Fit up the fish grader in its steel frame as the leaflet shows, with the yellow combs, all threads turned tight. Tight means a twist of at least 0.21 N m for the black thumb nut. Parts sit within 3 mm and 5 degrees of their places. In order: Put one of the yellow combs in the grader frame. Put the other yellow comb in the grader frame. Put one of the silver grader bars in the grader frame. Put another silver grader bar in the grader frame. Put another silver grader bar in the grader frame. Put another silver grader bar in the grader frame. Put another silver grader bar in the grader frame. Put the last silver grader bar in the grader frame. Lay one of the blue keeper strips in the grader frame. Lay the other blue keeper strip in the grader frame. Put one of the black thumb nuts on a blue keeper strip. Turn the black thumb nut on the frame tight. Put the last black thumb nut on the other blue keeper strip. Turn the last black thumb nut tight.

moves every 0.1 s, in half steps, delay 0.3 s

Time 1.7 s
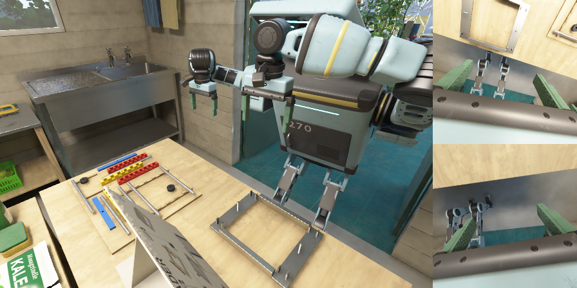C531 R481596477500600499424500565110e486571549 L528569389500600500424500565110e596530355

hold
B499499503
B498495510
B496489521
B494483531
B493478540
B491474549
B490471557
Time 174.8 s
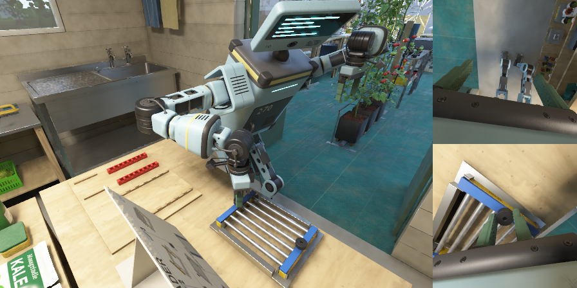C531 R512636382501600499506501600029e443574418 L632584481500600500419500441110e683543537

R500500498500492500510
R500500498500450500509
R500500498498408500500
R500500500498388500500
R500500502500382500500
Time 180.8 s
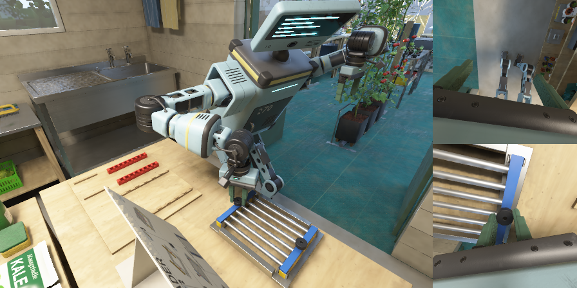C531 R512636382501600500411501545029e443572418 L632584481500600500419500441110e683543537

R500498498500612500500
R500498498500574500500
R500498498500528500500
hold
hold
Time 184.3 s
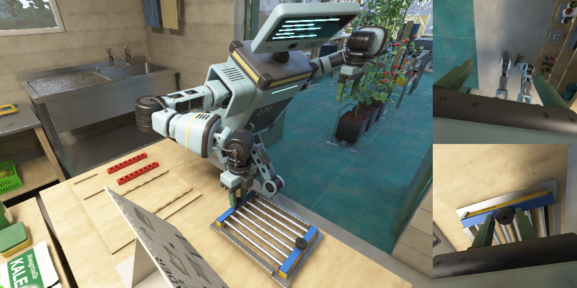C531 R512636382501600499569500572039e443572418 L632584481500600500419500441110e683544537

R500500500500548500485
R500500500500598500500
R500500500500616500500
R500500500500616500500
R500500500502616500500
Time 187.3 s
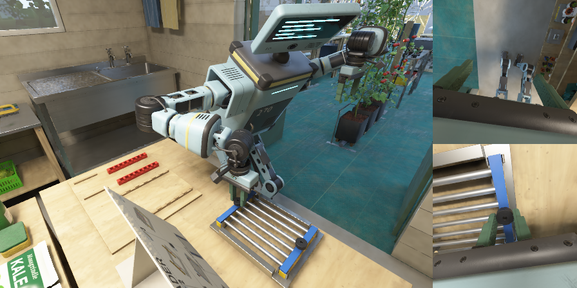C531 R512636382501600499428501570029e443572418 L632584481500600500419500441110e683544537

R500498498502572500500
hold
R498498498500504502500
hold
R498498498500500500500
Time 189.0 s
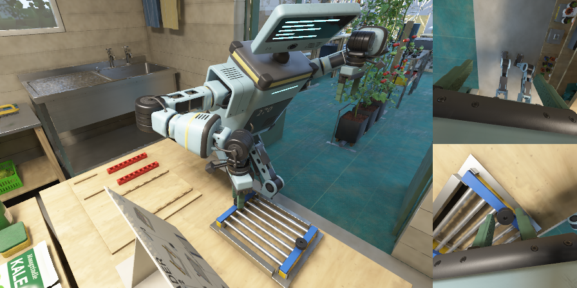C531 R512636382501600499465501594038e443572418 L632584481500600500419500441110e683544537

R500500500498384500500
R500500500498384500500
R500500500500384500500
R500500500500382500500
R500500500500382500500
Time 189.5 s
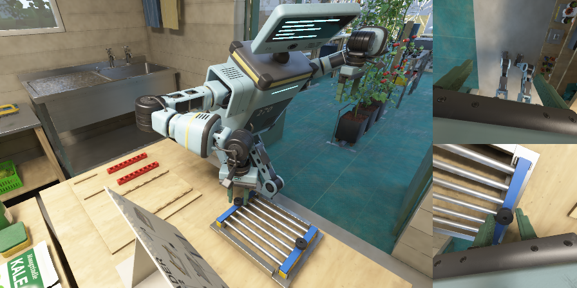C531 R512636382501600499400501502038e443572418 L632584481500600500419500441110e683544537

R500500500498384500500
R500500500498386500500
R500500500500384500500
R500500500500384500500e498506498
R500500500498384500500
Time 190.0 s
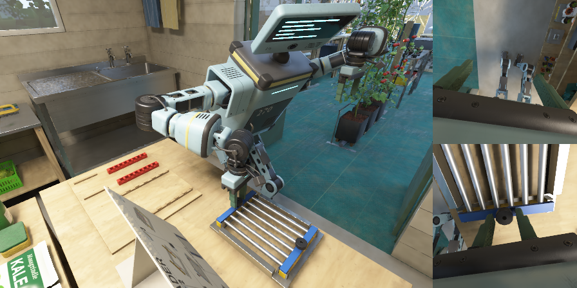C531 R512636382501600499444500417038e443571418 L632584481500600500419500441110e683544537

R500500500498384500500
R500500500500382500500
R500500500500384500500
R500500500500384500500
R500500500498382500500
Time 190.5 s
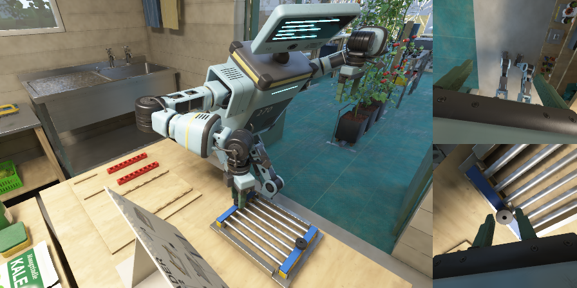C531 R512636382501600499558499419038e443572418 L632584481500600500419500441110e683544537

R500500500498384500500
R500500500500384500500
R500500500500384500500
R500500500500384498500
R500500500500388498500
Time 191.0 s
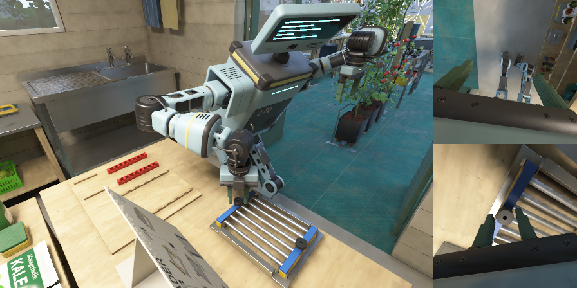C531 R512636382501600499600499504038e443572418 L632584481500600500419500441110e683544537

R500500500498428500500
R500500500498472500500
hold
hold
R500500500502550500486
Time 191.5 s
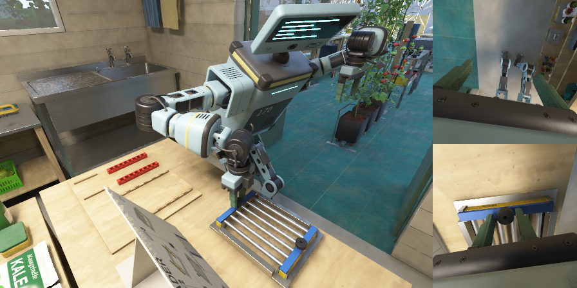C531 R512636382501600499562500579038e443571418 L632584481500600500419500441110e683544537

R500500500502598500500
R500500500500616500500
R500500498500616502500
R500500498502618502500
R500500498500618500493e496508500
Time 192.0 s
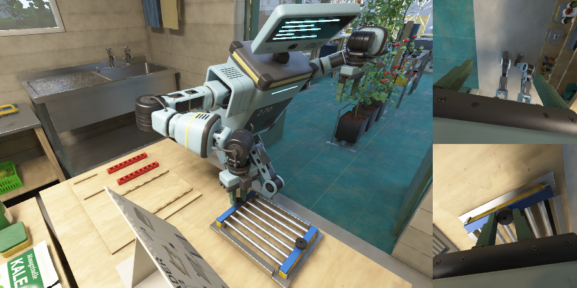C531 R512636382501600499594499533029e443572418 L632584481500600500419500441110e683544537

R498500498500618500504
R498500498500616500500
R500500498500616500500
R500500498502618500500
R498500498502616500500
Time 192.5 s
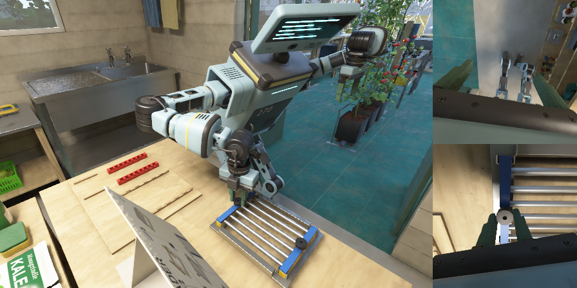C531 R512636382501600499579499439029e443572418 L632584481500600500419500441110e683544537

R498498498502618502500
R498498498502616502500
R498498498502616500500
R500498498500618500500
R500498498502618500500
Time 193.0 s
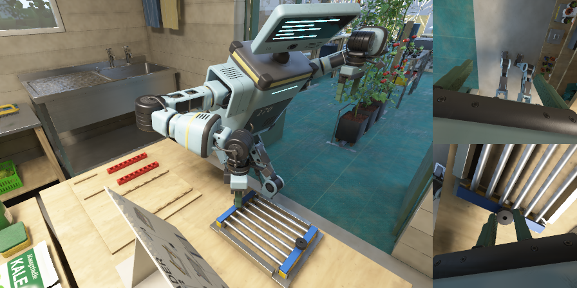C531 R512636382501600499481499402029e443572418 L632584481500600500419500441110e683544537

R500498500502618500500
R498498500500616500500e498512502
R500498500500616500500
R500498498500618500500
R500498498500618500500
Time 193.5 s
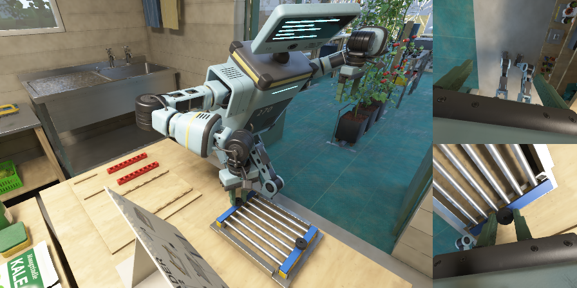C531 R512636382501600499404501472029e443571418 L632584481500600500419500441110e683544537

R500498500502616500500
R500498500502616500500
R500498500502618500500
R500498500502616500500e500502498
R500498498502608500500
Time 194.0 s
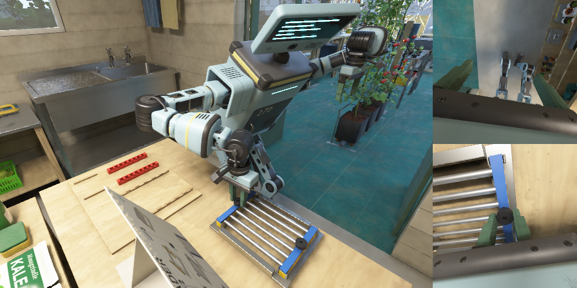C531 R512636382501600499440501580029e443572418 L632584481500600500419500441110e683544537

R500498498500568500500
R500498498500526500500
hold
hold
R500498498500450500510
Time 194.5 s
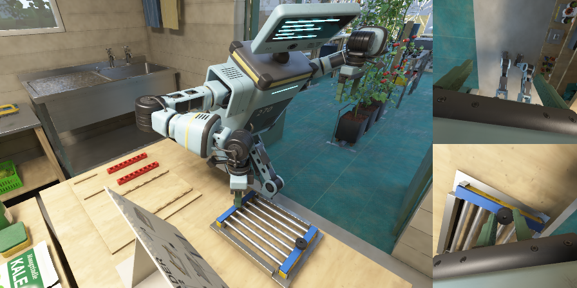C531 R512636382501600499510501599029e443572418 L632584481500600500419500441110e683544537

R500498498500400500509
R500498500498382500500
R500500502498384500500
R500502502500384500500
R500502500500384500500e498504498
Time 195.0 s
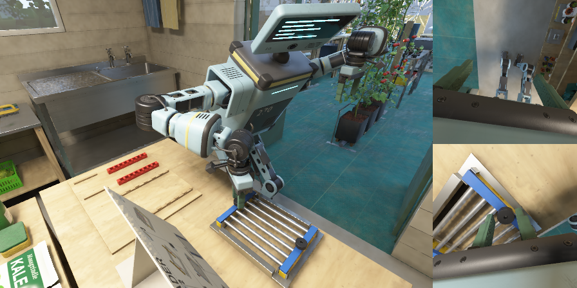C531 R512636382501600499454501589038e443571418 L632584481500600500419500441110e683544537

R500500500500382500500
R498500500498382500500
R498500500498384500500
R500502502500384500500
R502500500500382500500
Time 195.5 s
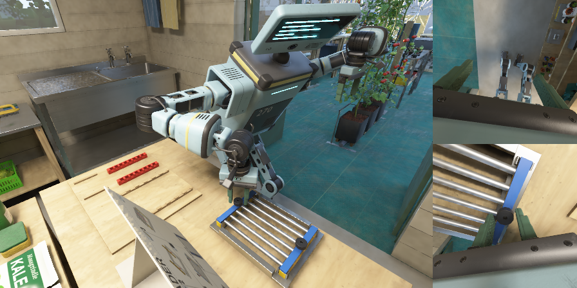C531 R512636382501600499401501510038e443572418 L632584481500600500419500441110e683544537

R500498500498384500500
R500498500498384500500
R500500500500382500500
R500502500500384500500
R500502500498384500500
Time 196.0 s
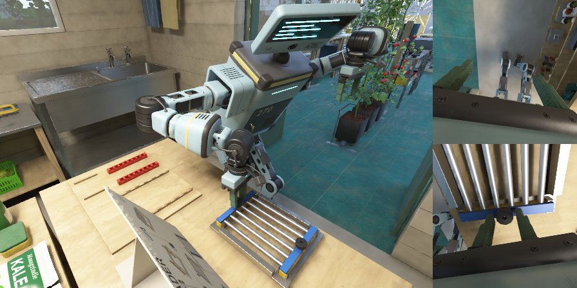C531 R512636382501600499445500416038e443572418 L632584481500600500419500441110e683544537

R500500500498382500500
R500498500500382500500
R500498500500384500500
R500500500498384500500
R500500500498382500500
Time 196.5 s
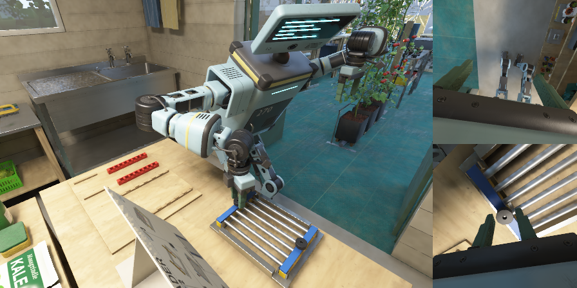C531 R512636382501600499550499414038e443571418 L632584481500600500419500441110e683544537

R500500500500382500500
R500500500500384500500
R500500500500382498500e496512500
R500500500498384498500
R498502500498392500500
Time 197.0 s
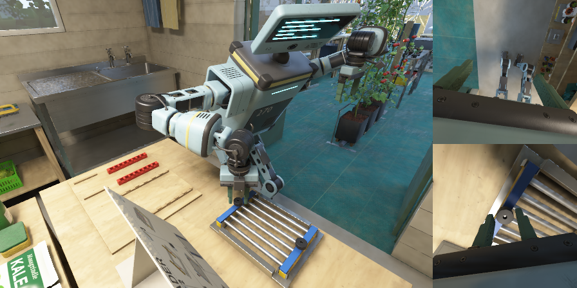C531 R512636382500600499600500506038e444570418 L632584481500600500419500441110e683544537

R500500500500432500500
R500500498500474500500
R500500500
hold
R500500500500510500486
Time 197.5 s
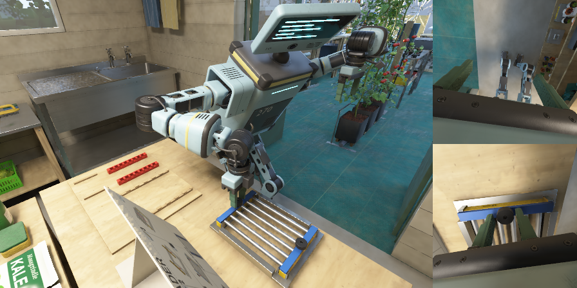C531 R512636382501600499561500579038e443572418 L632584481500600500419500441110e683544537

R500500500500550500500
R500500500500592500500
R500500498502612500500
R500500498502618500500
R500500498500618500493
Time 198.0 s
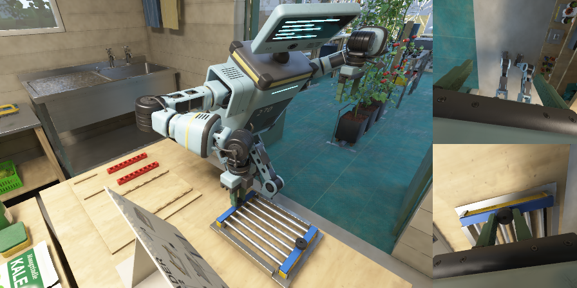C531 R512636382501600499579500561029e443572418 L632584481500600500419500441110e683544537

R500500498500616500504
R498500498502618500500
R498500498502618502500
R498500498500618502500
R500500498500618502500e498504498
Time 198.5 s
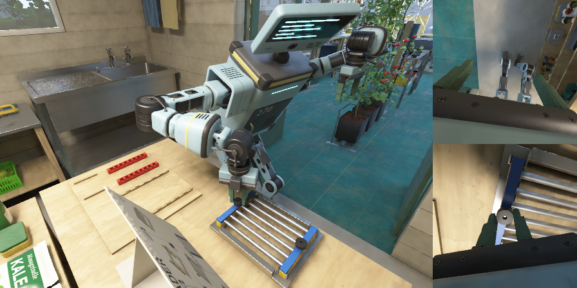C531 R512636382501600499591498458029e443572418 L632584481500600500419500441110e683544537

R500500498502618500500
R498500498502618500500
R498500498502616500500
R498498498502616502500
R500498498502618500500
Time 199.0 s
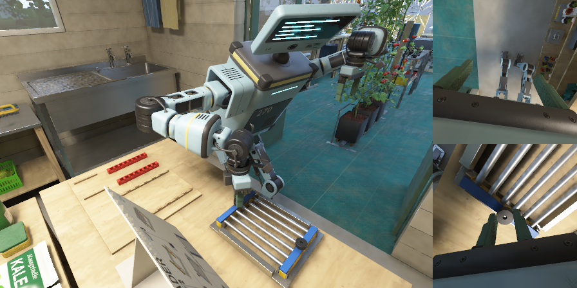C531 R512636382501600499503499400029e443573418 L632584481500600500419500441110e683545537

R500498498500618500500
R500498498500618500500
R498498500500612500500
R498500500502584500500
R500500500500466500500
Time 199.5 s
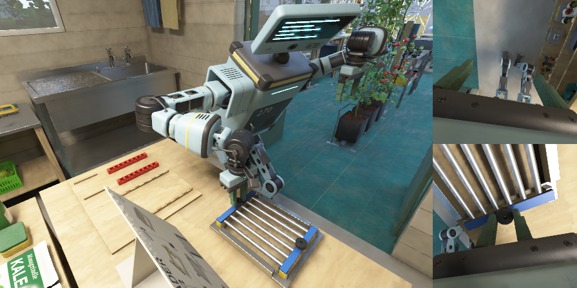C531 R512636382501600499407501462029e443572418 L632584481500600500419500441110e683544537

hold
hold
hold
hold
R500500500500504500490
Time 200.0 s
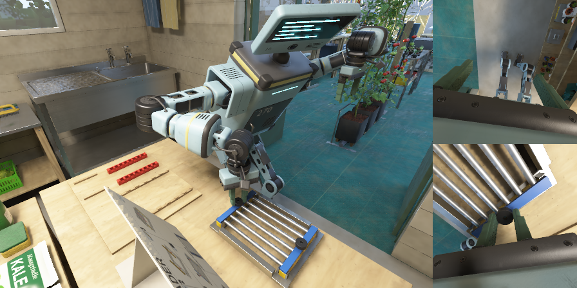C531 R512636382501600499406501467029e443572418 L632584481500600500419500441110e683544537

R500500500500512500500
R500500500500524500500
R500500500500532500500
R500500500500530500500
R500500500502522500500
R500500500502514500500
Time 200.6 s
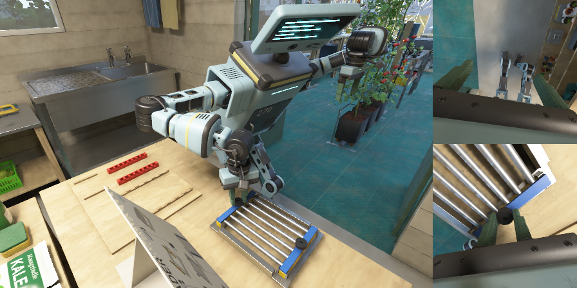C531 R512636382501600499403501478028e443572418 L632584481500600500419500441110e683544537

hold
hold
R500500500500502500512
hold
hold
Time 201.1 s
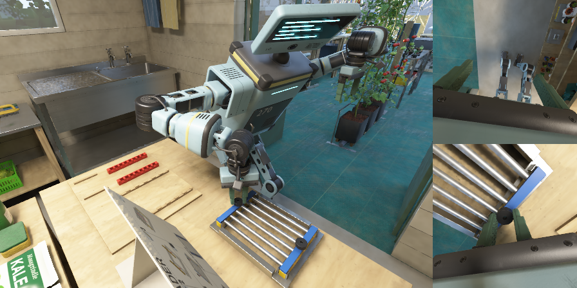C531 R512636382501600499400501490028e443571418 L632584481500600500419500441110e683544537

hold
R500498500
R500484500
R500466500500500500530
R500448500
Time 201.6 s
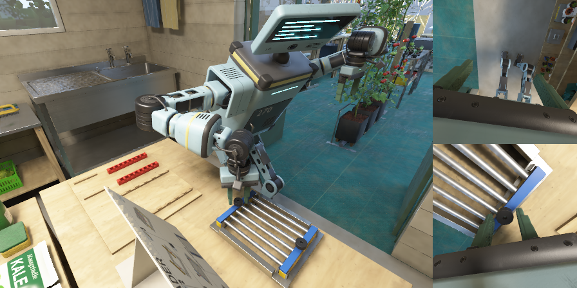C531 R512636382501600499400501491040e443571418 L632584481500600500419500441110e683544537

R500440500
R500434498
R500434498
R500440500
R500450500
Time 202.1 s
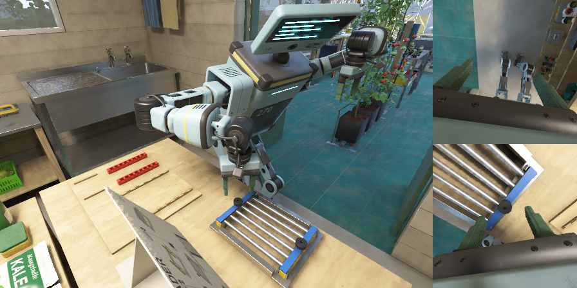C531 R512624382501600499400501491070e443571419 L632584481500600500419500441110e683544537

R500462498
R500470498
R500484500
hold
hold
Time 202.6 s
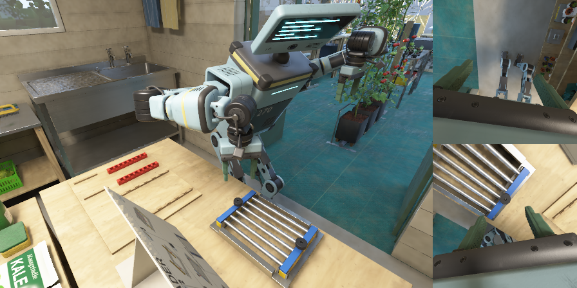C531 R512610382501600500400501491070e444565419 L632584481500600500419500441110e683544537

hold
hold
hold
hold
hold
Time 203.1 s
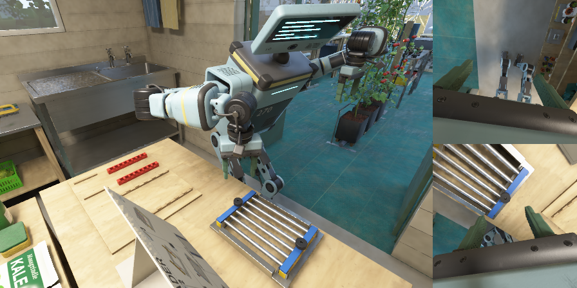C531 R512609382501600500400501491070e444564419 L632584481500600500419500441110e683544537

hold
hold
hold
hold
hold
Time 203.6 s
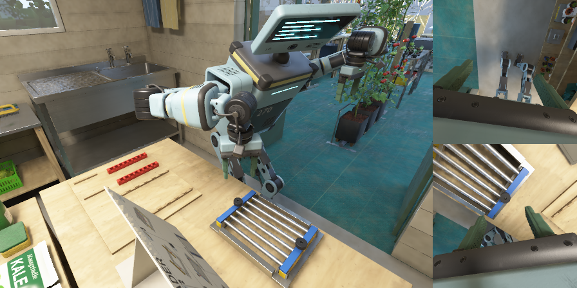C531 R512609382501600500400501491070e444564419 L632584481500600500419500441110e683544537

done
